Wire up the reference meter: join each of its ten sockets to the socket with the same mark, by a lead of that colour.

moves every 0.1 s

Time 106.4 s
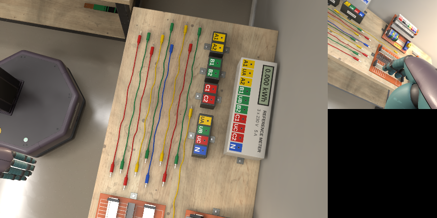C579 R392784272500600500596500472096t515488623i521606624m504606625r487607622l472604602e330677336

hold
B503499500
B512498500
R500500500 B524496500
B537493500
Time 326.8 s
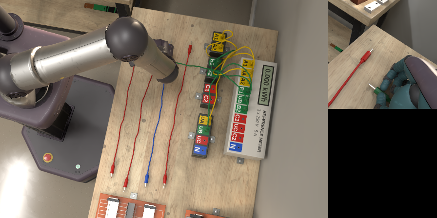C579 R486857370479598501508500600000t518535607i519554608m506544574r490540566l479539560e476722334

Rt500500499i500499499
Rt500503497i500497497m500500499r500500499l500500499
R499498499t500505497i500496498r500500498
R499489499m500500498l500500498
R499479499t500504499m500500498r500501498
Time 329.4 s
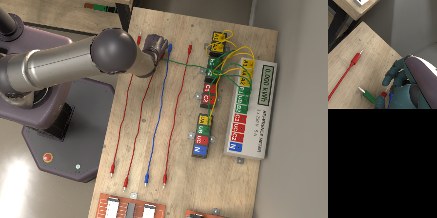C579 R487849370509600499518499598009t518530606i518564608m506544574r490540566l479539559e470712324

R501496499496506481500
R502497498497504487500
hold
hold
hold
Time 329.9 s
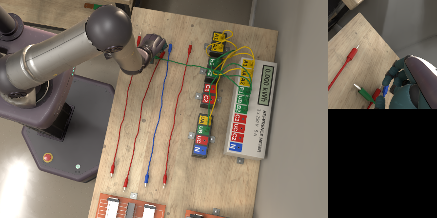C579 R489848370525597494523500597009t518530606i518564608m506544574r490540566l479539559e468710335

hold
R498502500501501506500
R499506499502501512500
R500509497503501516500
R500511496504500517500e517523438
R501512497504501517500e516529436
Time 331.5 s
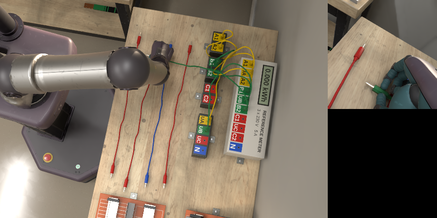C579 R487858369486599503525501597001t518534607i518557608m506544574r490540566l479539559e477724317

Rt502514492i503487491m500500498r500501498l500500498
Rt503523484i505479483m500500497r500500497
Rt504526481i506477480m500500497l501500497
R499497499t504528479i506475480m500500497r500500497
R499489500m500500497r500500497l501501497
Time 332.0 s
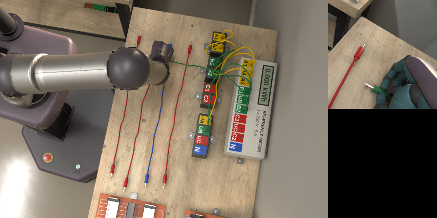C579 R487858369486599503525501597000t518535607i519556608m507544571r490540563l479539556e477724317

R499480500m500500497r500500497
R499473500m500500497r500500497l500500498
R499471499m500500497r500500497l500500498
R499479499
R499488499m500500497r500501498l500501498
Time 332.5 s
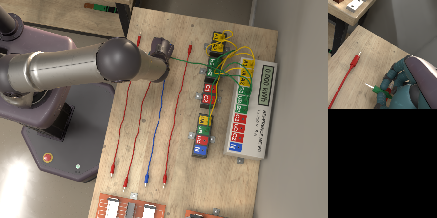C579 R488849369486599503525501597000t518535607i519556608m507544566r491540559l479540553e472715320

hold
hold
Rm500501498r499501499l500501499
hold
R499501497501501501500
R499503491501503502500r500501499
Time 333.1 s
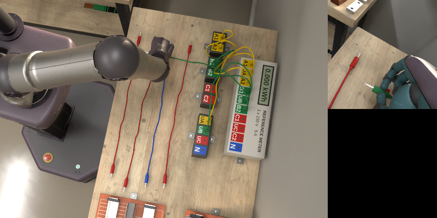C579 R488848369486599503525500597000t518535607i519556608m507545562r490541557l478541551e472714320

R500509481502507503500
R500517472502510504500
R500523470502510504500
R499525477502508504500
R499520486t502515491i503485491
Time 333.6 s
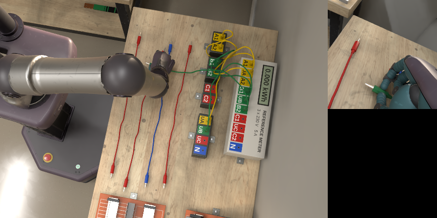C579 R487856359481598508536499593000t518535607i519556608m507545562r490542556l478541551e475721312

Rt501500500i500499500
Rt500498500i500502500
Rt500495500i500505500
Rt499492500i499510499m500499503r500499502l500499501
Ri499508499m500499507r500497503l501497503
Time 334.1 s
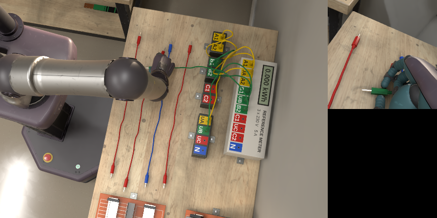C579 R487858358480598509537499593010t518529607i518563608m507544564r490541557l478541551e476724311

Rt500498499i499504499m500499509r500499506l500498505
Rr500499504
R499497500499500499500t500502500m500500505r500499503l500500502
R499493500499500498500t500501500r500500502l500501503
R499488500498500493500r500500502e492490487
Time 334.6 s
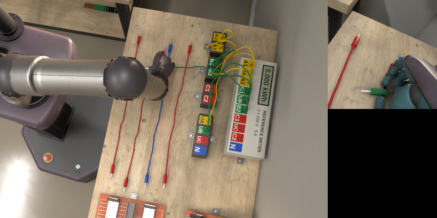C579 R488857358482598508537500593010t518529606i517565608m507543573r490540563l478539557e476723311

R499484500496500487500r500500502e489487480
R498481500494500482500r500500502l501500501e487480488
R496481500492500480500r500500502e488473518
R495482501491500478500m499500501e488471548
R497485500490500477500r500501501l500499501
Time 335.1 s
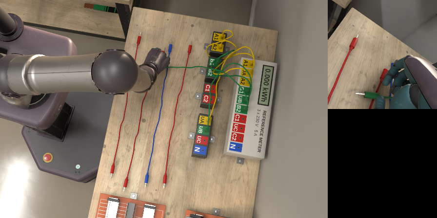C579 R487850359506600499537499593010t518529606i517565608m506543574r490540566l479540559e471714312

R499488499492500479500m500500501
R500491497493500484500
R500495497496500490500
hold
hold
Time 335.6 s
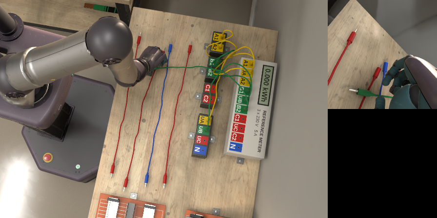C579 R488848358524597491537500593010t518529606i517565608m507543574r490540566l479539560e468709328

hold
hold
hold
R499491499500499500500
R499483499500496500500
R499476500500489500500
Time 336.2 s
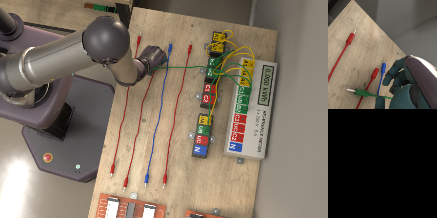C579 R488845358524597491535500594010t518529606i517565608m507543574r490540566l479539560e467707328

R499477500500481500500
R499490499500475500500
R500506498499474500500
R499519499500479500500
R499523500500487500500
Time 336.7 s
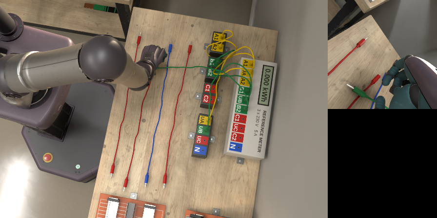C579 R489844358526597499505500600010t518529606i517565608m507543574r490540566l479539560e466706317

R498517500
hold
R498503499500499500500
R499500499
hold
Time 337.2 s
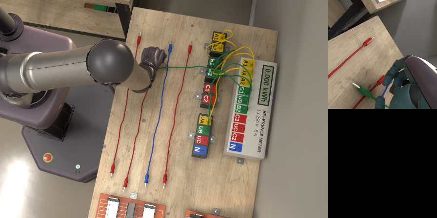C579 R488848358526597500501500600010t518529606i517565608m507543574r490540566l479539560e469711316

hold
hold
R499502500500499506500
R500506501500498513500
R501513500500497522500e511513523
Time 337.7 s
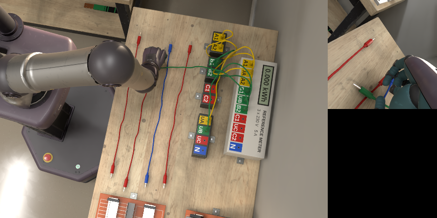C579 R488849359518598500500500600010t518529606i517565608m507543574r490540566l479539560e470711316

R501518500499497528500e515522544
R499522499498496531500
R497523499497496526500
R497521497498497519500t500505500i501495500
R497514498
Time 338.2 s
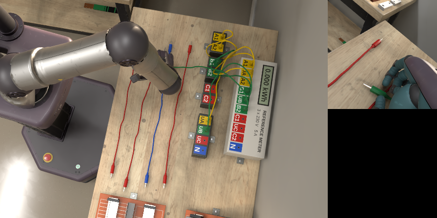C579 R487858359483599499495500600007t518531606i518563608m507543574r490540566l479539560e476722331

Ri501495500
Ri500495500
Rt500501500i500495500
Ri500498500
Rt501508495i502491494m500500498r500500499l500500499
